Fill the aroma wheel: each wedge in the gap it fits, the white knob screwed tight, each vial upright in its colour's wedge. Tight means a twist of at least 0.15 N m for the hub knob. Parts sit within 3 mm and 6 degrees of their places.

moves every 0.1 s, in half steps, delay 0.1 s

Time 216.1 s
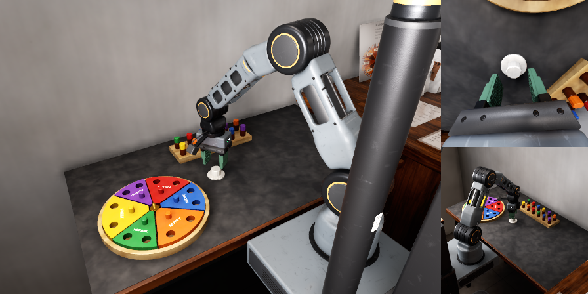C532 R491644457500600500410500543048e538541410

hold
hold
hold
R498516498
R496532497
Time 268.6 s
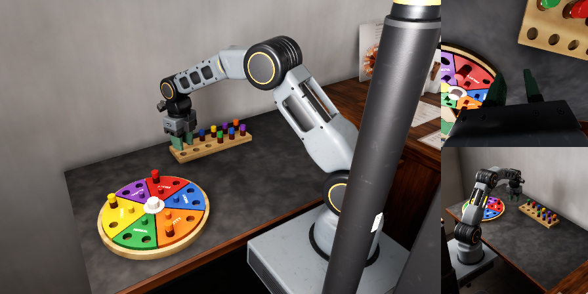C532 R467631467500600500559500581034e527551415

R565500578500504500500
R565500578
R565502578500502500500
R563502578500504500500
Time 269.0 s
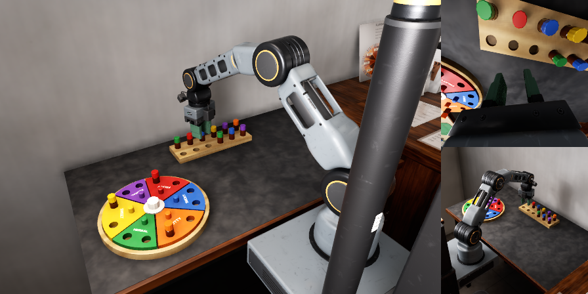C532 R482631484500600500561500579034e532553423

R556508569
R544512555
R528518532
R514518514502502498500
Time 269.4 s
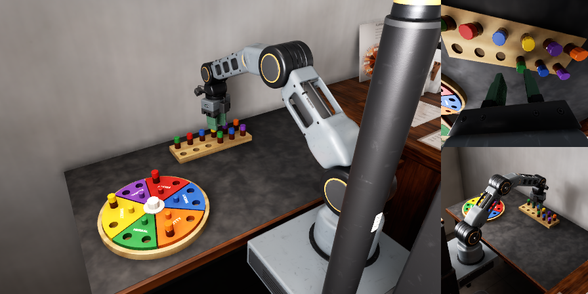C532 R494632499500600499563501578034e536557431

R503510505
R500504500500500500500
hold
hold
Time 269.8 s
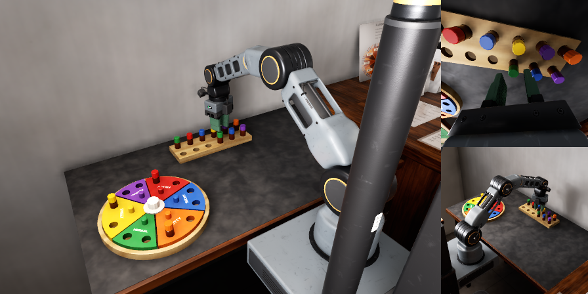C532 R495635501500600500563500578034e537559432

hold
R500516500
R500532498
R500538498500502500500
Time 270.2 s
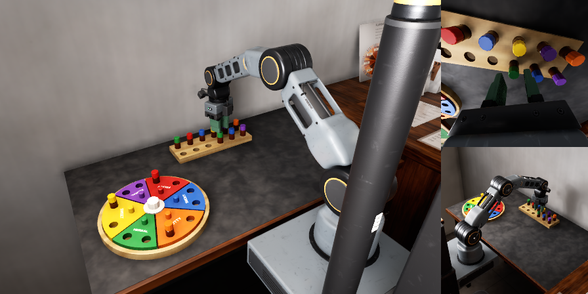C532 R495637501500600500563500578034e536559432

R498532498500502502466
R500520498
R500510500
hold
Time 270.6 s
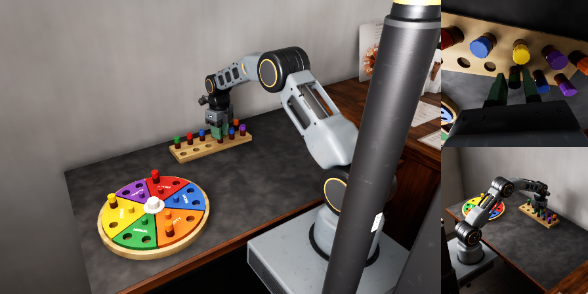C532 R495643501499600499564501577025e536561434

hold
hold
R500486500
R498466498
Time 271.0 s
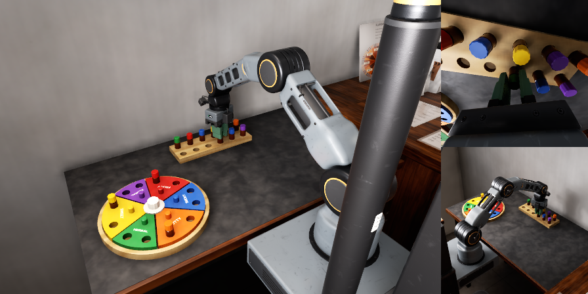C532 R495643501499600499564501577019e536561434

R494444487
R486432472
R472446445
R459468423
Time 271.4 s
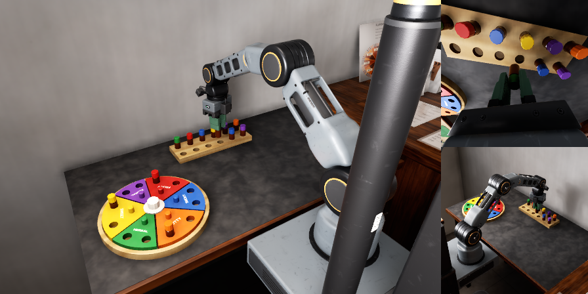C532 R493631496499600500564501577019e537556430

R453488410
R452496404
R452500404
R452498404
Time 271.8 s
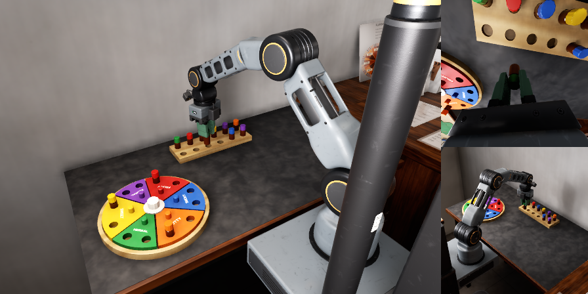C532 R483628476499600500564500577019e535548419

R452498404
R452500404
R451500406
R451500406
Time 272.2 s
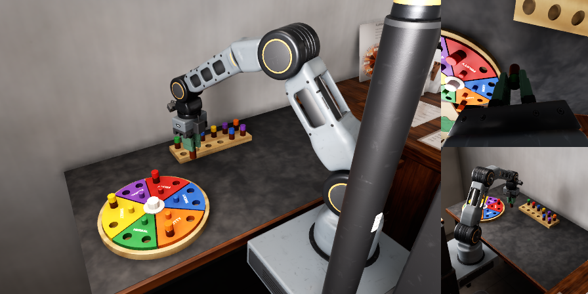C532 R472628455499600500564500577019e533543409

R451500406
R452500404
R452500404
R451498406
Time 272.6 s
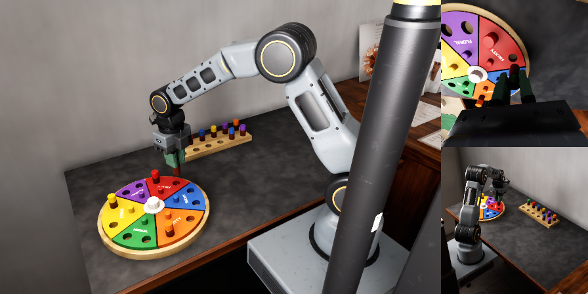C532 R462628435499600500564500577019e530542400

R451498406
R452500404
R450500404500498500500
R449500406
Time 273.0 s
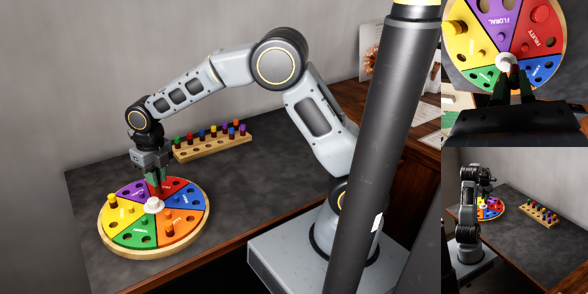C532 R451628414499600500564500577019e526542393

R451500406
R453504408498500500500
R458516419
R465530434
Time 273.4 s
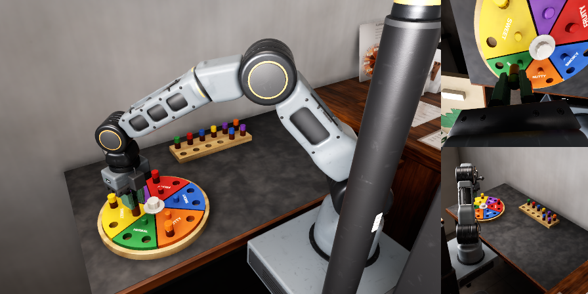C532 R441629393500600500563500578019e519546385

R480532459
R492526483
R498514498
R500506500
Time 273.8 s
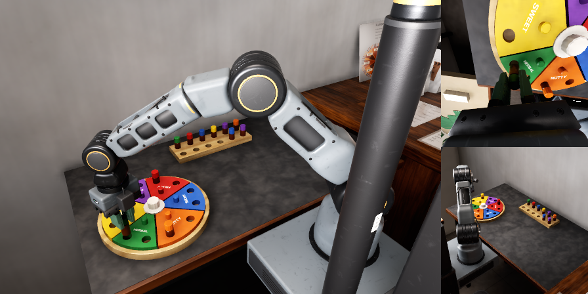C532 R437635386500600499563501578019e514550382

hold
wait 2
R498506500
R498514502
R498516502
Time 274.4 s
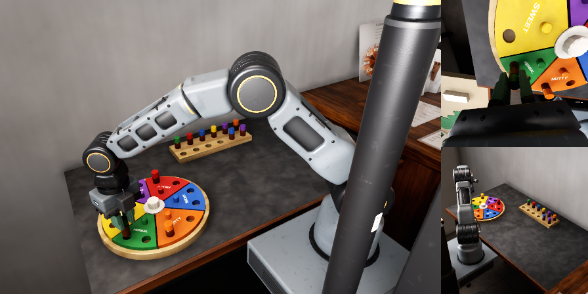C532 R437636386500600499563501578019e514550382

R500516500
R500516500
R500522500
R500514500
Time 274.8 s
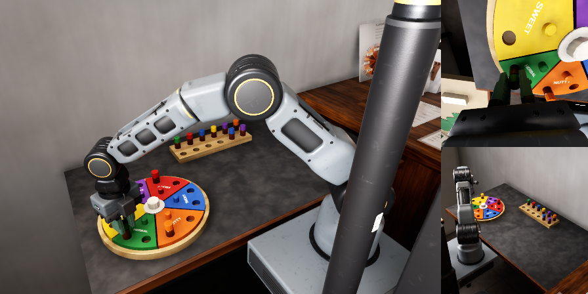C532 R437639386500600499563501578019e512552382

R500508500
hold
hold
R500502500502500500514
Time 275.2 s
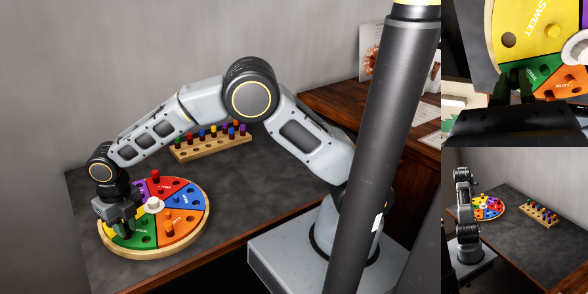C532 R437642386500600499563501578019e512552382

R500502500502500500510
R500502502500500500500
hold
hold
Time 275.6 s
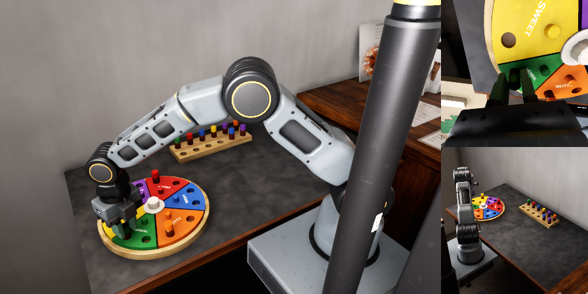C532 R437642386500600500563500578029e512552382

hold
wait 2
R500484500
R502468502
R508452511
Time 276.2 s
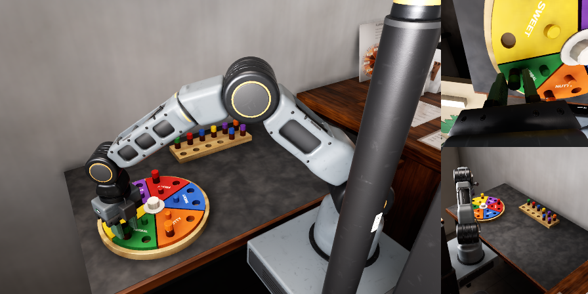C532 R437641386500600500563500578029e512552382

R516448529500500500505
R531464553500502500500
R543486575
R552496589
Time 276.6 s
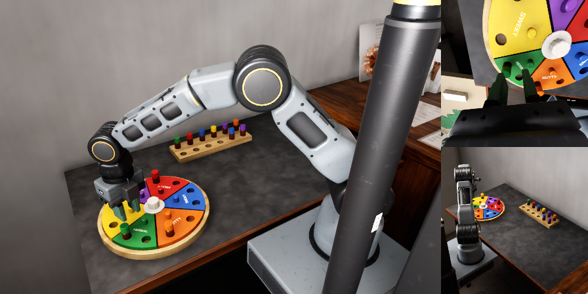C532 R440631392499600500563500577029e518547384

R553498593500502500500
R555500593
R555500591500502498500
R553500591
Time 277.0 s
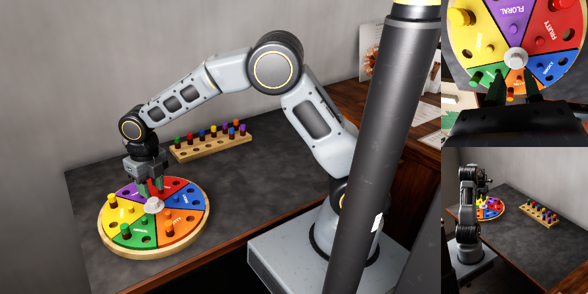C532 R451631412499600500564501577034e524543391

R553500593500502500500
R553500593500504500500
R555500593
R553500593
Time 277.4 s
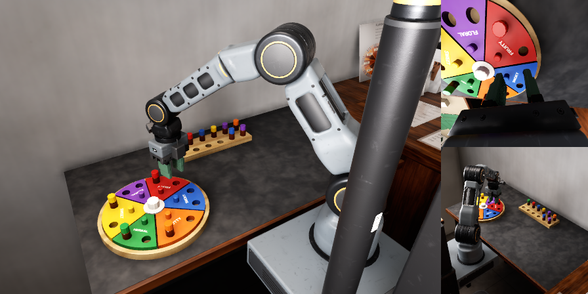C532 R463631432499600499566501575034e530541399

R553500593502502500500
R553500593
R553500593502502498500
R553500593500502498500
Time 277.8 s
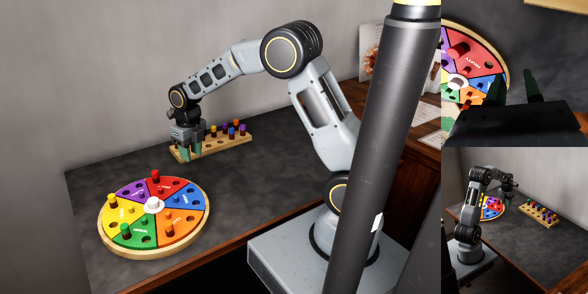C532 R475631452499600500567501575034e534542406

R553500591500502500500
R553500593
R553500593502502500500
R553500593502504498500
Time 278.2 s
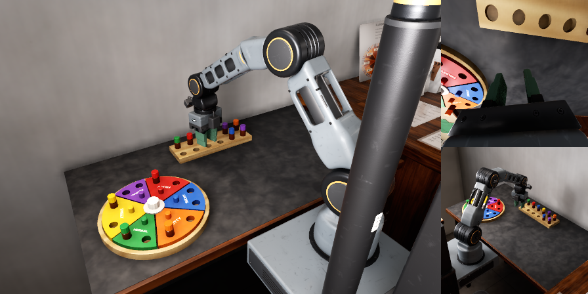C532 R486631472499600499567501574034e537545415

R555500593
R553500593500502500500
R551502591
R545508579
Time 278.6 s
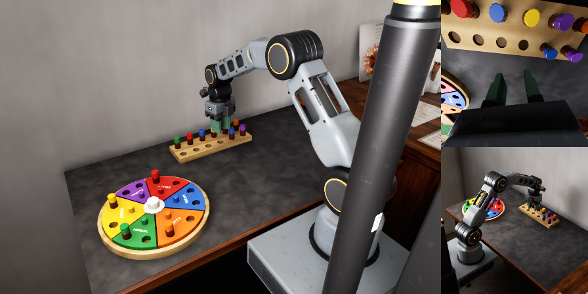C532 R498631493500600500569500572034e539551426

R537514564502502500500
R522518540
R510518518
R501510504
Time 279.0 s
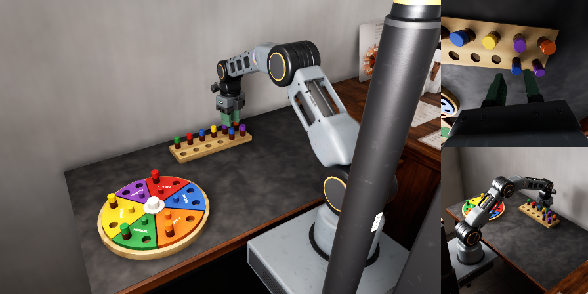C532 R506633507499600500570501572034e541558434

R500504500
hold
hold
hold
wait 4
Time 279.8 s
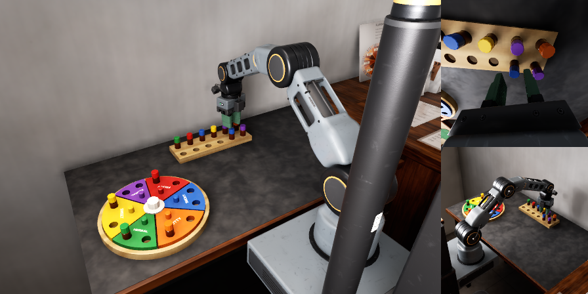C532 R506635507499600500570500572034e541559435

R500516500
R500532498
R502538498
R500530500500500498466
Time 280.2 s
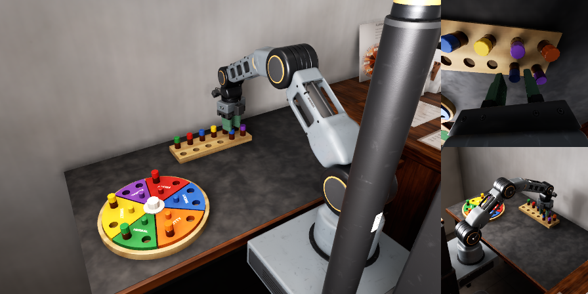C532 R506639507500600500570500572034e541560435

R500520500
R500510500
hold
hold
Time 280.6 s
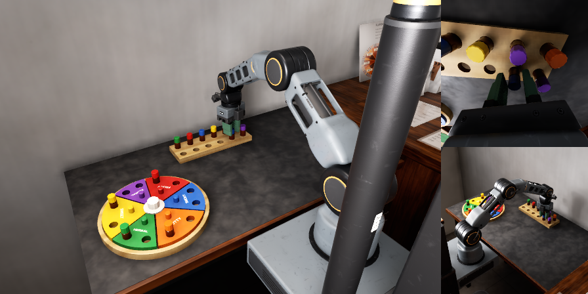C532 R506643507501600500570500572026e540561436

hold
hold
R500484500
R498466498
